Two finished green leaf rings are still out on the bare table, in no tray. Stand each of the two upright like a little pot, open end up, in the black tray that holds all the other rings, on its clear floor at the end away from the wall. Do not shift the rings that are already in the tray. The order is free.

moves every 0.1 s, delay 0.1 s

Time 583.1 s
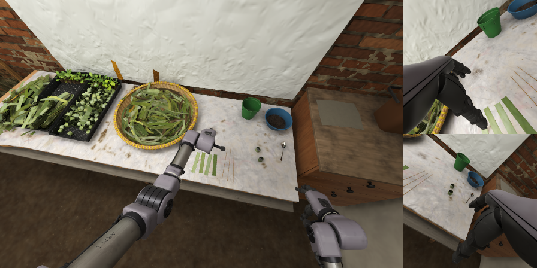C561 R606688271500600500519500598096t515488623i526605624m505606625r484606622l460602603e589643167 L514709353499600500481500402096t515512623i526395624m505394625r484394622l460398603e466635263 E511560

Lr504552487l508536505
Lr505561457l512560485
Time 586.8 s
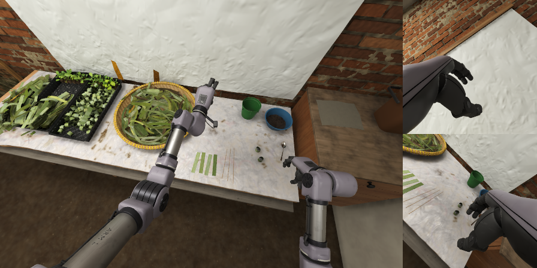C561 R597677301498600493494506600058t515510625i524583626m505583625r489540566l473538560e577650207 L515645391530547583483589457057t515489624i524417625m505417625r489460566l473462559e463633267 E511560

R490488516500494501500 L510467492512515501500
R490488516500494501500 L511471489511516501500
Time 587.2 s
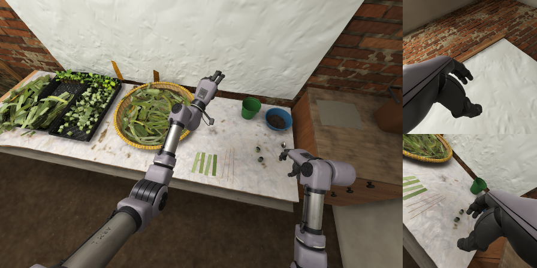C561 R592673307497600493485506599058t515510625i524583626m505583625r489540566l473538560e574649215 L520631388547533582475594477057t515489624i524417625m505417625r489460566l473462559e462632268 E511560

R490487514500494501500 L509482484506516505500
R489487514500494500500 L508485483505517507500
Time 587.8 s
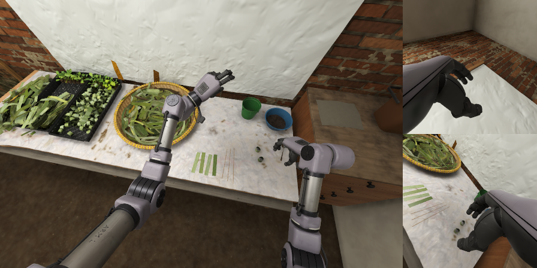C561 R586664316497600494470505595058t515510625i524583626m505583625r489540566l473538560e571645227 L526622377568534565457590499057t515489624i524417625m505417625r489460566l473462559e460631270 E511560

R489485512501493500500 L496503484496513513500
R489484512501493500500 L493506484495511515500
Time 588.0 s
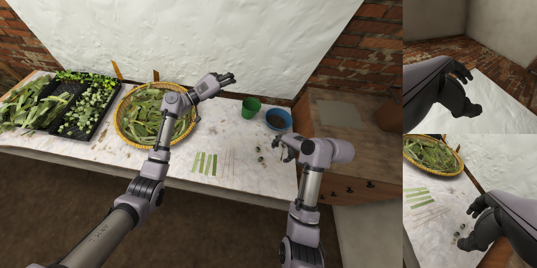C561 R584661318497600493465505594058t515510625i524583626m505583625r489540566l473538560e570644231 L526622373571540557449586502057t515489624i524417625m505417625r489460566l473462559e459631270 E511560

R489485511501493500500 L490508486494509515500
R489485510501493500500 L487509487492507516500
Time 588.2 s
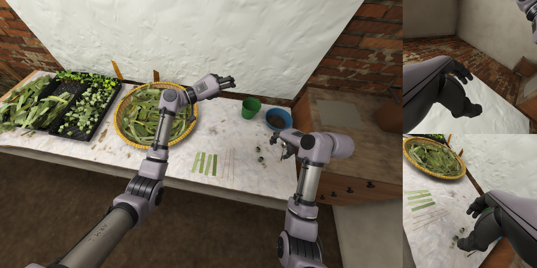C561 R581658321498600494461504592058t515510625i524583626m505583625r489540566l473538560e569642234 L525624369571550550440580504057t515489624i524417625m505417625r489460566l473462559e459631271 E511560

R489484510501493500500 L483509488491506516500
R489484510501493500500 L481509489491504516500
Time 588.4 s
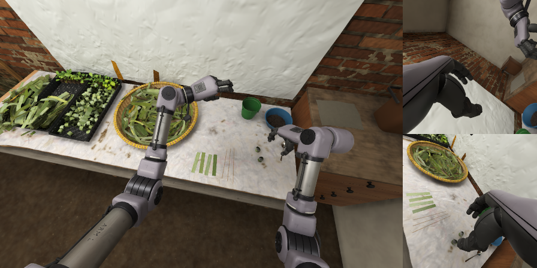C561 R579655323498600495456504590058t515510625i524583626m505583625r489540566l473538560e567640237 L522626366567560543432573503057t515489624i524417625m505417625r489460566l473462559e458630271 E511560

R489484510501493500500 L479509490490502516500
R489483509501493500500 L478509490490501517500
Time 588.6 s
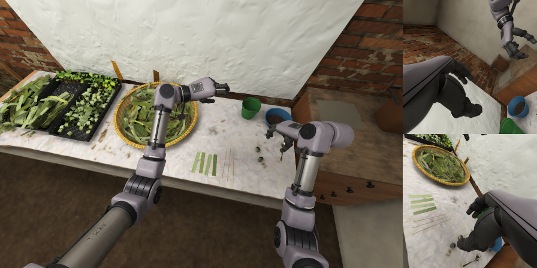C561 R577651325498600495451503587058t515510625i524583626m505583625r489540566l473538560e566638241 L518629364561570537424565501057t515489624i524417625m505417625r489460566l473462559e457630272 E511560

R489483508501493500500 L476508491489499517500
R490484508501493500500 L474507492489497516500
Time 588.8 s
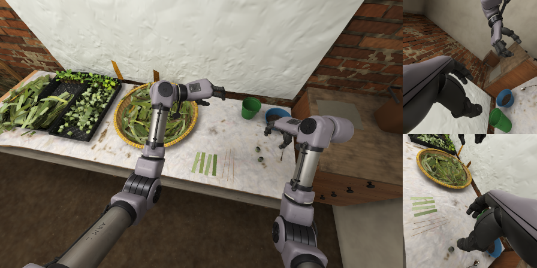C561 R574648327499600496447503585058t515510625i524583626m505583625r489540566l473538560e565636244 L513631361552579531417556497057t515489624i524417625m505417625r489460566l473462559e457630272 E511560

R491486507501494500500 L473506492489496515500
R492487506501495500500 L472505492490495515500
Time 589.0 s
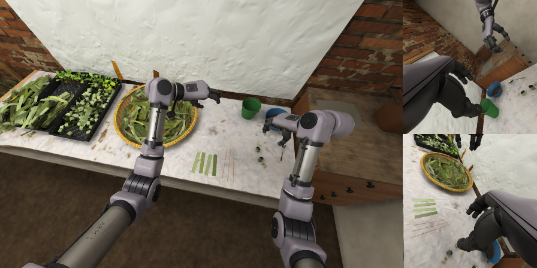C561 R572645328499600497443502582058t515510625i524583626m505583625r489540566l473538560e564634246 L507633359542587526411545491057t515489624i524417625m505417625r489460566l473462559e457629273 E511560

R492488505501495500500 L472503492490494514500
R492489504501495500500 L471502491489493514500
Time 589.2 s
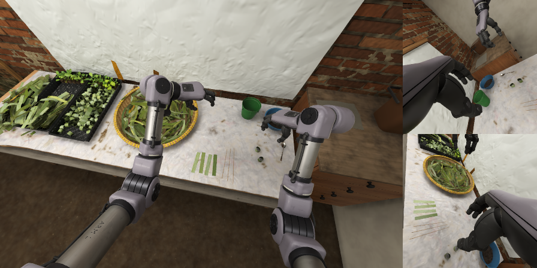C561 R571642330499600498440501580058t515510625i524583626m505583625r489540566l473538560e563633249 L501634357532593520408535485057t515489624i524417625m505417625r489460566l473462559e456629273 E511560

R493490504501495500500 L472501491490492514500
R494491504501496499500 L473500491490491513500
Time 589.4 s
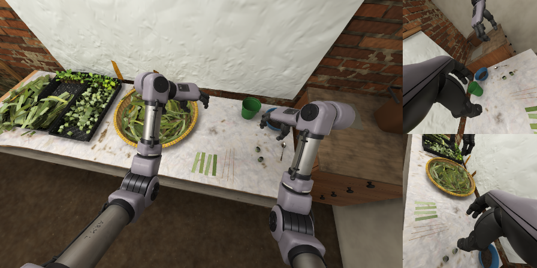C561 R569639331499600498437501577058t515510625i524583626m505583625r489540566l473538560e562631250 L494635355521597514406524477057t515489624i524417625m505417625r489460566l473462559e455629274 E511560

R495492503501496499500 L476499491491491511500
R496493502 L481498493494493508500
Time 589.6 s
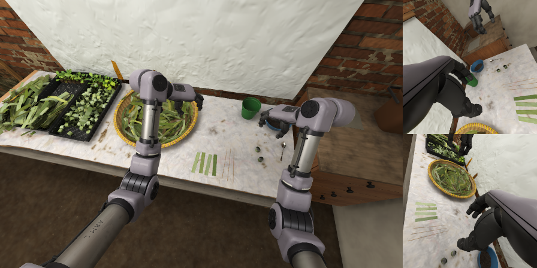C561 R568637332500600499434501575058t515510625i524583626m505583625r489540566l473538560e561630252 L488635353511599508406513470057t515489624i524417625m505417625r489460566l473462559e455628274 E511560

L490499496496496505500
hold
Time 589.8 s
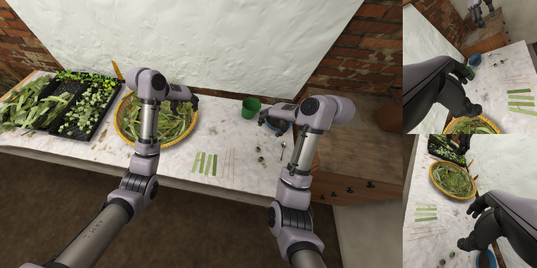C561 R567636332500600500433500574058t515510625i524583626m505583625r489540566l473538560e561629253 L483635351505600504407506464057t515489624i524417625m505417625r489460566l473462559e455628274 E511560

L500500500
hold
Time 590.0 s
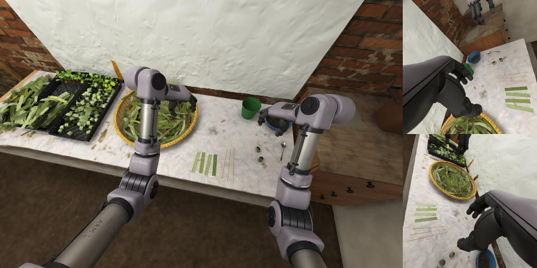C561 R567636332500600500433500574058t515510625i524583626m505583625r489540566l473538560e561629253 L482635351503600502407504463057t515489624i524417625m505417625r489460566l473462559e455628275 E511560

B501498500
B503491498
R501500501 B507479494
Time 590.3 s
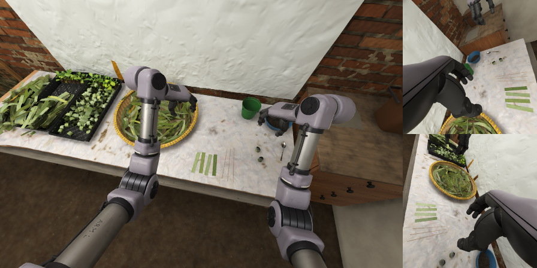C561 R567636332500600499433500574058t515510625i524583626m505583625r489540566l473538560e561629253 L482635351503600502407504463057t515489624i524417625m505417625r489460566l473462559e455628275 E511560

B511465490
B515453488
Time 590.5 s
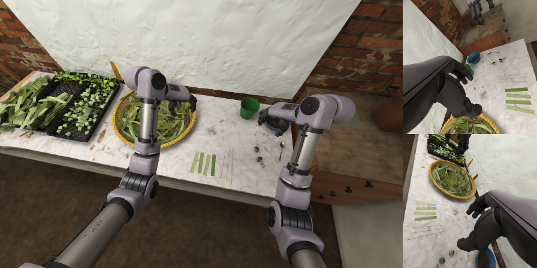C561 R566636332500600499433500574058t515510625i524583626m505583625r489540566l473538560e561629253 L482635351503600502407504463057t515489624i524417625m505417625r489460566l473462559e455628275 E511560

B518446486
B520441485
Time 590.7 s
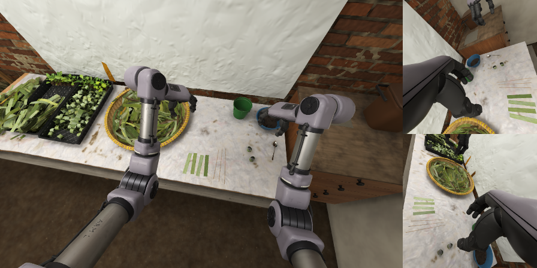C561 R567636332500600500433500574058t515510625i524583626m505583625r489540566l473538560e561629253 L482635351503600502407504463057t515489624i524417625m505417625r489460566l473462559e455628275 E511560

B520439484
B519441485
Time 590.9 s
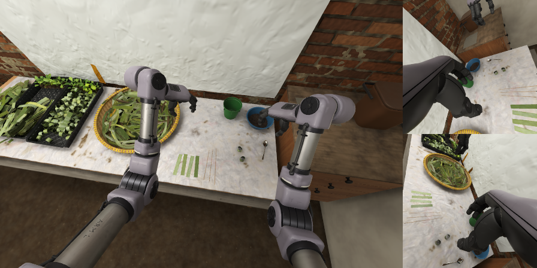C561 R567636332500600500433500574058t515510625i524583626m505583625r489540566l473538560e561629253 L482635351503600502407504463057t515489624i524417625m505417625r489460566l473462559e455628275 E511560

B517447486
B515456488
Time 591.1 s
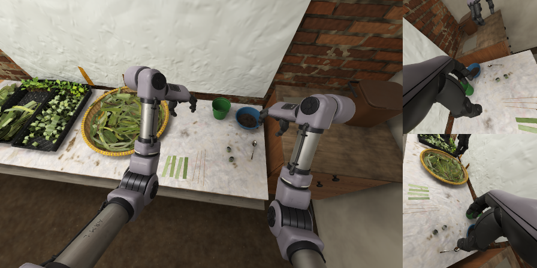C561 R567636332500600500433500574058t515510625i524583626m505583625r489540566l473538560e561629253 L482635351503600502407504463057t515489624i524417625m505417625r489460566l473462559e455628275 E511560

B511468491
B506482495
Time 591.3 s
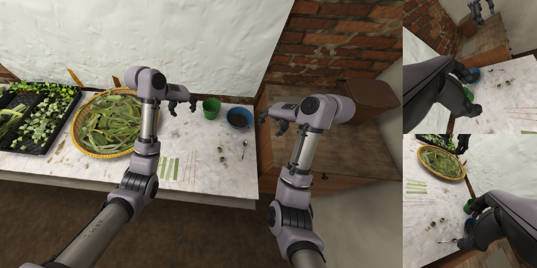C561 R567636332500600500433500574058t515510625i524583626m505583625r489540566l473538560e561629253 L483635351503600502407504463057t515489624i524417625m505417625r489460566l473462559e455628275 E511560

hold
hold
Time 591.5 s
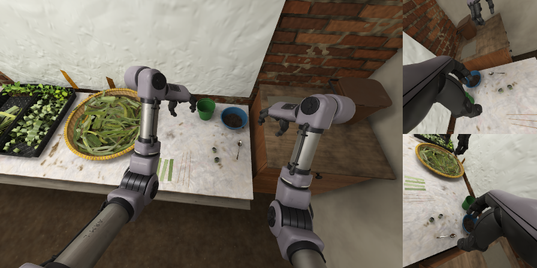C561 R567636332500600500433500574058t515510625i524583626m505583625r489540566l473538560e561629253 L483635351503600502407504463057t515489624i524417625m505417625r489460566l473462559e455628275 E511560

hold
hold
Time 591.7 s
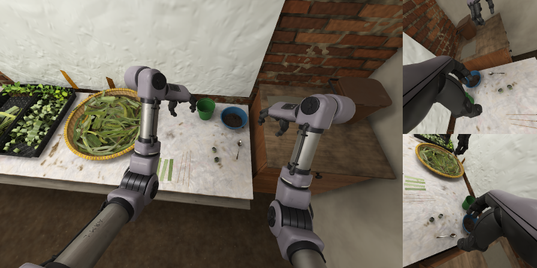C561 R567636332500600499433500574058t515510625i524583626m505583625r489540566l473538560e561629253 L482635351503600502407503463057t515489624i524417625m505417625r489460566l473462559e455628275 E511560

hold
hold
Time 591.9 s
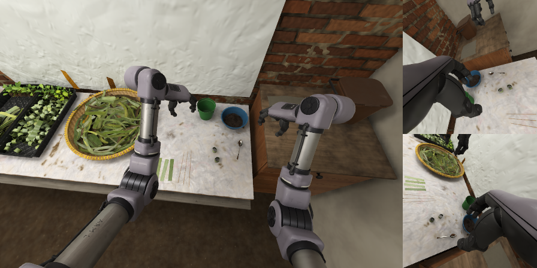C561 R567636332500600499433500574058t515510625i524583626m505583625r489540566l473538560e561629253 L482635351503600502407504463057t515489624i524417625m505417625r489460566l473462559e455628275 E511560

hold
R500502500 L500502500
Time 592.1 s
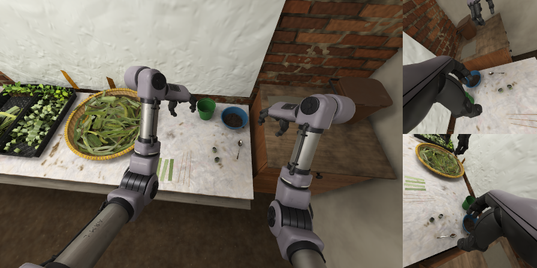C561 R567636332500600499433500574058t515510625i524583626m505583625r489540566l473538560e561629253 L482635351503600502407504463057t515489624i524417625m505417625r489460566l473462559e455628275 E511560

R500505500e500505500 L500505500e500505500
R500510500e500510500 L500510500e500510500
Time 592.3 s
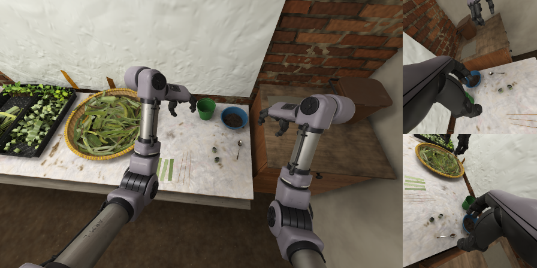C561 R567636332500600499433500574058t515510625i524583626m505583625r489540566l473538560e561629253 L482635351503600502407504463057t515489624i524417625m505417625r489460566l473462559e455628275 E511560

R500514500e500515501 L500514500e500515501
R500517500e500518500 L500517500e500518501
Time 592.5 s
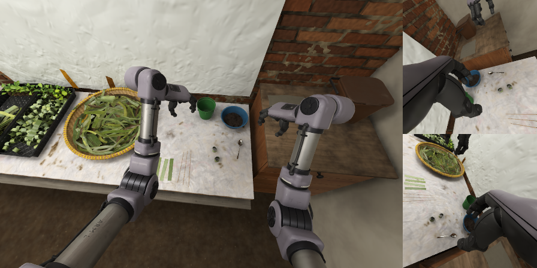C561 R567636332500600499433500574058t515510625i524583626m505583625r489540566l473538560e561628253 L482635351503600502407504463057t515489624i524417625m505417625r489460566l473462559e455627274 E511560

R500521500e500521500 L500521500e500521500
R500525500e500523499 L500525500e500523499
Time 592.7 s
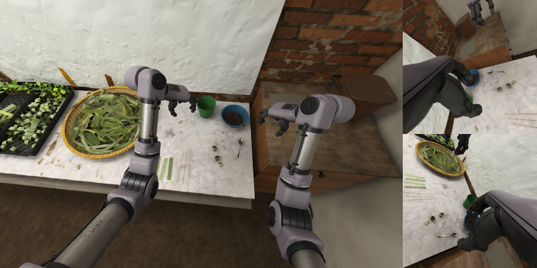C561 R567636332500600499433500574058t515510625i524583626m505583625r489540566l473538560e561628253 L482635351503600502407504463057t515489624i524417625m505417625r489460566l473462559e455627275 E511560

R500529500e500525498 L500528500e500525498
R500526500e500524498 L500526499e500524498
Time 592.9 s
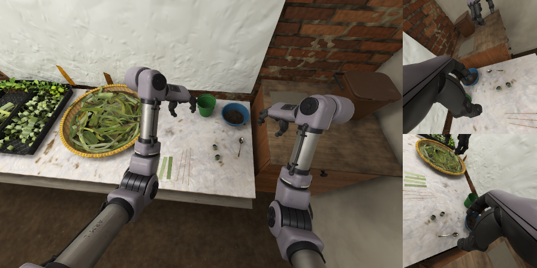C561 R567637332500600499433500574058t515510625i524583626m505583625r489540566l473538560e561628253 L482636351503600502407504463057t515489624i524417625m505417625r489460566l473462559e455627274 E511560

R500523500e500523499 L500524500e500523499
R500520500e500521500 L500521500e500521500
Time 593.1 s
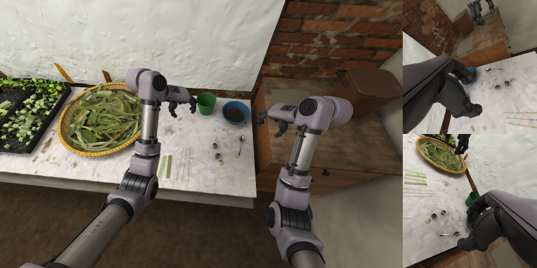C561 R567638332500600499433500574058t515510625i524583626m505583625r489540566l473538560e561628252 L482637351503600502407504463057t515489624i524417625m505417625r489460566l473462559e455627274 E511560

R500520500e500521500 L500520500e500520501
R500521500e500521500 L500521500e500521500
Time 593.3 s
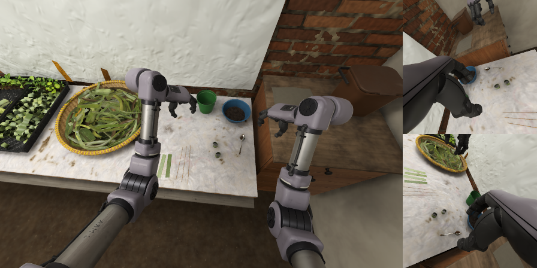C561 R567638332500600500433500574058t515510625i524583626m505583625r489540566l473538560e561628252 L482636351503600502407504463057t515489624i524417625m505417625r489460566l473462559e455627274 E511560

R500521500e500521500 L500521500e500521500
R500521500e500521500 L500521500e500521500
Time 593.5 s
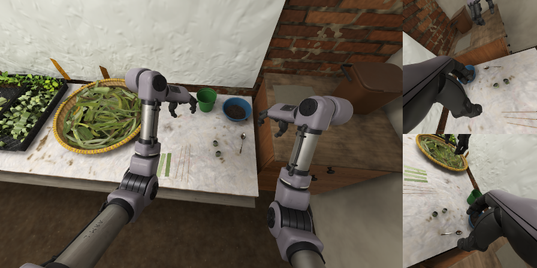C561 R567638332500600499433500574058t515510625i524583626m505583625r489540566l473538560e561628252 L482637351503600502407504463057t515489624i524417625m505417625r489460566l473462559e455627274 E511560

R500520500e500521500 L500520500e500521500
R500522500e500522500 L500522500e500522500
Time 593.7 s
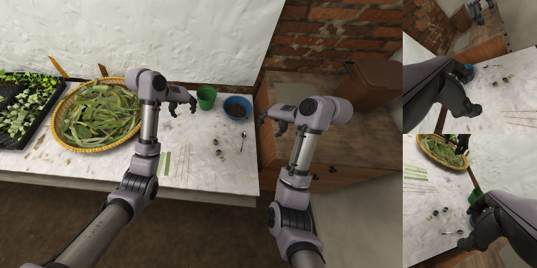C561 R567638332500600499433500574058t515510625i524583626m505583625r489540566l473538560e561628252 L482637351503600502407504463057t515489624i524417625m505417625r489460566l473462559e455627274 E511560

R500521500e500522500 L500521500e500521500
R500521500e500521500 L500521500e500521500
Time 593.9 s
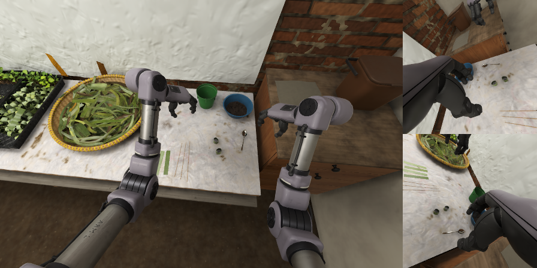C561 R567638332500600500433500574058t515510625i524583626m505583625r489540566l473538560e561628252 L482637351503600502407504463057t515489624i524417625m505417625r489460566l473462559e455627274 E511560

R500521500e500521500 L500521500e500521500
R500521500e500521500 L500521500e500521500
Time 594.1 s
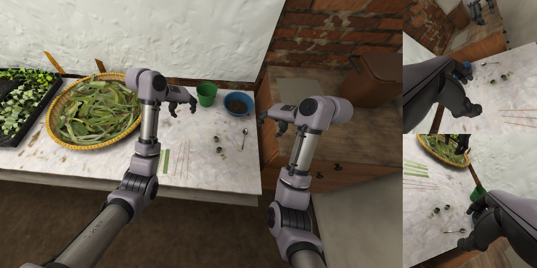C561 R567638332500600499433500574058t515510625i524583626m505583625r489540566l473538560e561628252 L482636351503600502407504463057t515489624i524417625m505417625r489460566l473462559e455627274 E511560

R500522500e500522500 L500522500e500522500
R500522500e500522500 L500522500e500522500
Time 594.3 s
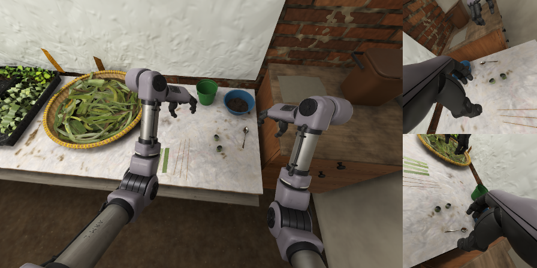C561 R567638332500600499433500574058t515510625i524583626m505583625r489540566l473538560e561628252 L482637351503600502407504463057t515489624i524417625m505417625r489460566l473462559e455627274 E511560

R500522500e500522500 L500522500e500522500
R500521500e500521500 L500521500e500521500
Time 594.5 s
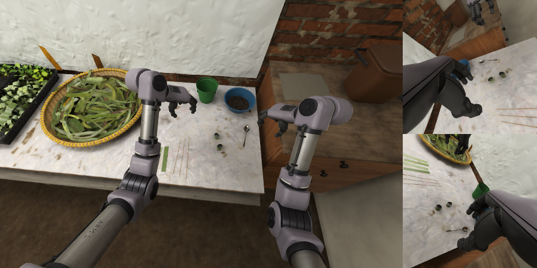C561 R567638332500600499433500574058t515510625i524583626m505583625r489540566l473538560e561628252 L482637351503600502407504463057t515489624i524417625m505417625r489460566l473462559e455627274 E511560

R500520500e500521500 L500520500e500521500
R500522500e500522500 L500522500e500522500
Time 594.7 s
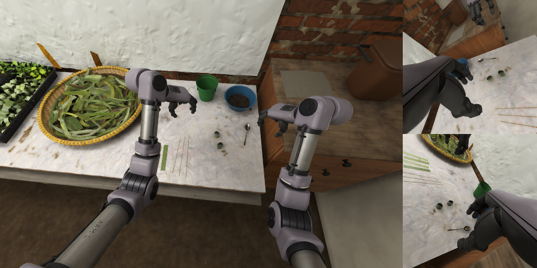C561 R567638332500600499433500574058t515510625i524583626m505583625r489540566l473538560e561628252 L482637351503600502407504463057t515489624i524417625m505417625r489460566l473462559e455627274 E511560

R500521500e500522500 L500521500e500522500
R500522500e500522500 L500522500e500522500
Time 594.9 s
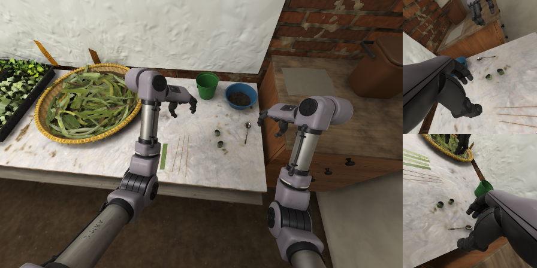C561 R567638332500600500433500574058t515510625i524583626m505583625r489540566l473538560e561628252 L482636351503600502407504463057t515489624i524417625m505417625r489460566l473462559e455627274 E511560

R500520500e500521500 L500520500e500521500
R500521500e500521500 L500521500e500521500
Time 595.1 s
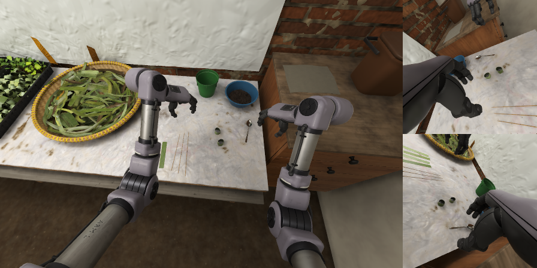C561 R567637332500600500433500574058t515510625i524583626m505583625r489540566l473538560e561628252 L482636351503600502407504463057t515489624i524417625m505417625r489460566l473462559e455627274 E511560

R500519500e500520501 L500519500e500520501
R500516500e500519502 L500516500e500519502
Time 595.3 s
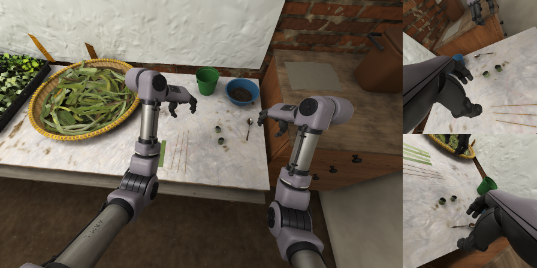C561 R567637332500600499433500574058t515510625i524583626m505583625r489540566l473538560e561628252 L482636351503600502407504463057t515489624i524417625m505417625r489460566l473462559e455627274 E511560

R500512500e500515502 L500511500e500515502
R500506500e500508501 L500506500e500508501
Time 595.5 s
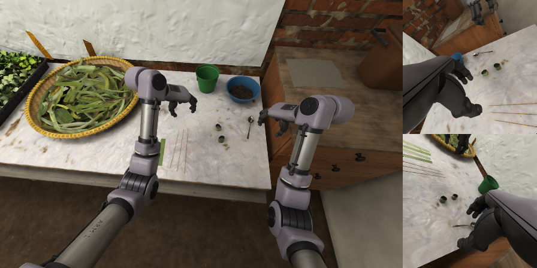C561 R567636332500600499433500574058t515510625i524583626m505583625r489540566l473538560e561628253 L482635351503600502407504463057t515489624i524417625m505417625r489460566l473462559e455627274 E511560

hold
hold
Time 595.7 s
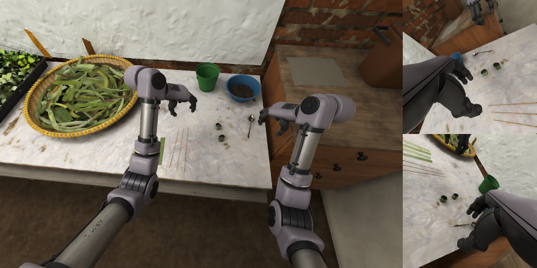C561 R567635332500600500433500574058t515510625i524583626m505583625r489540566l473538560e561629253 L482634351503600502407504463057t515489624i524417625m505417625r489460566l473462559e455628275 E511560

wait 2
R500501500
R500501500500499500500 L503501501
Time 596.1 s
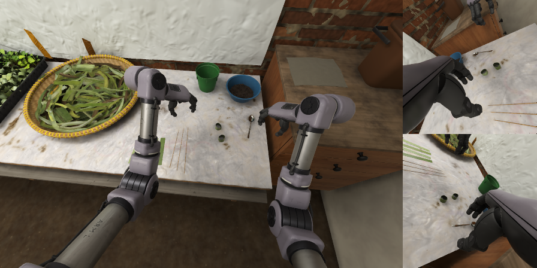C561 R567636332500600499433500574058t515510625i524583626m505583625r489540566l473538560e561629253 L482635351503600502407504463057t515489624i524417625m505417625r489460566l473462559e455628275 E511560

R500502499500496500500 L512503504
R501504498500493500500 L523506507
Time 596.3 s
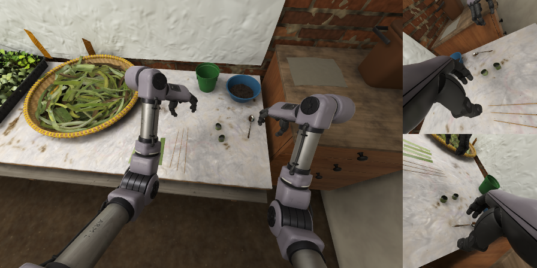C561 R567636332500600500432500573058t515510625i524583626m505583625r489540566l473538560e561629253 L483635351503600502407504463057t515489624i524417625m505417625r489460566l473462559e455628275 E511560

R501505497500490500500 L534511510499499501500
R501506496500488500500 L541515511
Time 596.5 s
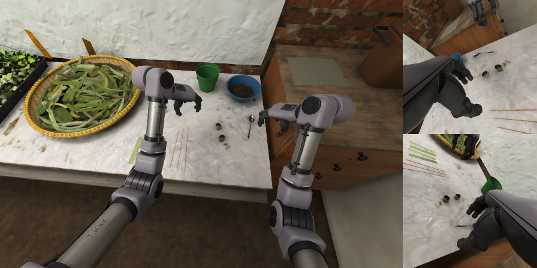C561 R567637332500600499428501569058t515510625i524583626m505583625r489540566l473538560e562629253 L489636353503600502407504463057t515489624i524417625m505417625r489460566l473462559e459626275 E511560

R500507496500486500500 L544519512500499501500
R500507495500485500500 L544524510500498501500
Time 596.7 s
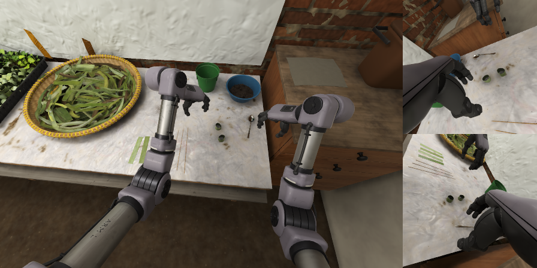C561 R567638331500600500421501562058t515510625i524583626m505583625r489540566l473538560e563628253 L498640355502600501408502462057t515489624i524417625m505417625r489460566l473462559e465624275 E511560

R500507495500486501500 L541528508500498501500
R500507496500487501500 L537531505500499501500
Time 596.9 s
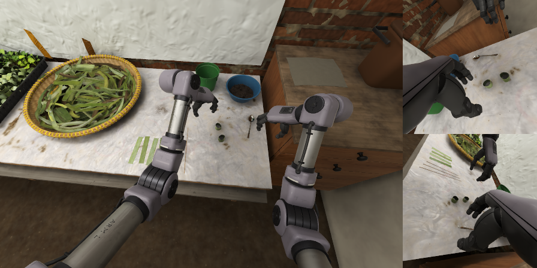C561 R567640330500600500415501553058t515510625i524583626m505583625r489540566l473538560e564628253 L507645357501600500408501461057t515489624i524417625m505417625r489460566l473462559e471621275 E511560

R500506497500489500500 L528529503
R499505497500490500500 L520527501501499501500
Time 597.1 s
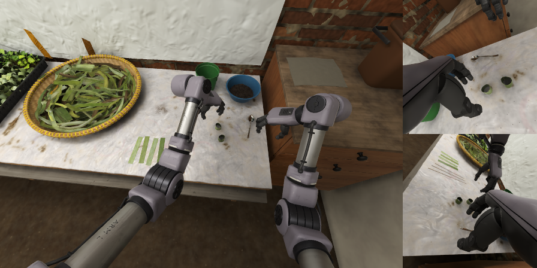C561 R567641329500600500411500545058t515510625i524583626m505583625r489540566l473538560e565627253 L514652358501600500408500460057t515489624i524417625m505417625r489460566l473462559e475619275 E511560

R500504498500493500500 L512521500
R500503498500495500500 L508515499
